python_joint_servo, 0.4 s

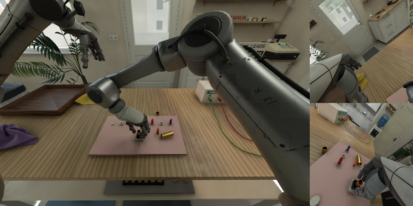R joints 122 10 -106 79 -53 98 -5, 448 96 65, -1 1 -100, -15 -99 -1, 25, tips 15 30 134, 25 71 136, 6 72 136, -11 72 131. L joints 79 68 -29 113 79 -108 56, 607 294 330, 0 0 -100, -100 0 0, 104, tips 9 10 133, 25 -112 135, 7 -113 135, -11 -113 131. Torso joints 585. Camera 143 7 450, 81 4 -59, 5 -100 0
right.servo_j([2.124, 0.173, -1.855, 1.374, -0.933, 1.717, -0.083])
right.gripper.move(0.025)
right.move_thumb(0.015, 0.030, 0.134)
right.move_index(0.025, 0.071, 0.136)
right.move_middle(0.006, 0.072, 0.136)
right.move_ring(-0.011, 0.072, 0.131)
left.servo_j([1.382, 1.185, -0.498, 1.974, 1.383, -1.885, 0.970])
left.gripper.move(0.104)
left.move_thumb(0.009, 0.010, 0.133)
left.move_index(0.025, -0.112, 0.135)
left.move_middle(0.007, -0.113, 0.135)
left.move_ring(-0.011, -0.113, 0.131)
torso.move(0.585)

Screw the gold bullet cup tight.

right.servo_j([2.208, 0.247, -1.766, 1.681, -1.357, 1.532, -0.595])
right.gripper.move(0.026)
right.move_thumb(0.016, 0.030, 0.134)
right.move_middle(0.006, 0.071, 0.136)
left.servo_j([1.384, 1.184, -0.499, 1.971, 1.382, -1.886, 0.969])
